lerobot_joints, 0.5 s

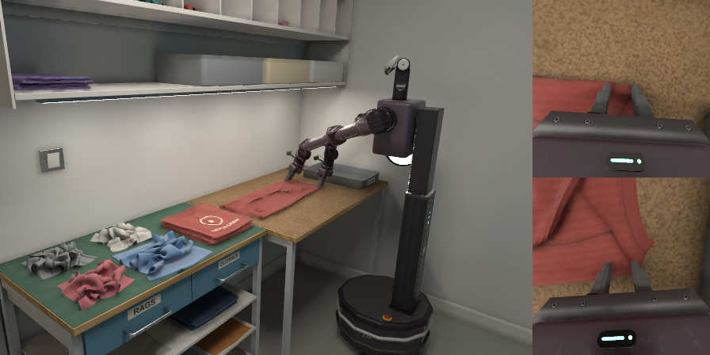R joints 74 22 -104 91 -64 -29 156, 480 -52 820, 26 0 -97, 1 -100 0, 32. L joints 65 -20 -72 6 -32 -32 89, 704 -43 820, 50 0 -87, 0 -100 0, 33. Torso joints 776. Base. Camera -539 2028 1517, 54 -79 -28, -82 -57 3
{"right_j1.pos": 74.2, "right_j2.pos": 21.8, "right_j3.pos": -104.2, "right_j4.pos": 90.8, "right_j5.pos": -63.6, "right_j6.pos": -28.7, "right_j7.pos": 155.5, "right_grip.pos": 29, "left_j1.pos": 65.2, "left_j2.pos": -20.5, "left_j3.pos": -71.6, "left_j4.pos": 5.5, "left_j5.pos": -32.2, "left_j6.pos": -31.9, "left_j7.pos": 88.8, "left_grip.pos": 30, "t1.pos": 776.1, "forward.pos": 0.0, "left.pos": 0.0, "turn_left.pos": 0.0}

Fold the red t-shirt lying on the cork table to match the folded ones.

{"right_j1.pos": 73.9, "right_j2.pos": 20.9, "right_j3.pos": -104.3, "right_j4.pos": 89.7, "right_j5.pos": -63.6, "right_j6.pos": -28.9, "right_j7.pos": 155.4, "right_grip.pos": 20, "left_j1.pos": 64.8, "left_j2.pos": -20.1, "left_j3.pos": -70.3, "left_j4.pos": 5.6, "left_j5.pos": -31.2, "left_j6.pos": -32.2, "left_j7.pos": 87.2, "left_grip.pos": 21, "t1.pos": 775.7, "forward.pos": 0.0, "left.pos": 0.1, "turn_left.pos": 0.0}
